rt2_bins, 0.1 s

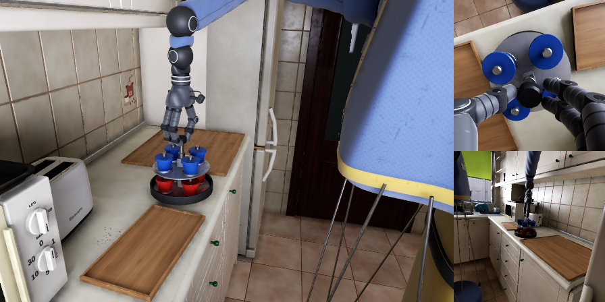R 674 -112 1095, 0 0 -100, 15 99 0, 37, tips 0 -30 176, 15 29 178, -15 29 178. Base. Camera 156 759 1462, 35 -86 -38, -92 -39 4

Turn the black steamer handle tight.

0 128 128 128 128 128 165 192 128 128 128 128 128 128 128 128 128 128 128 128
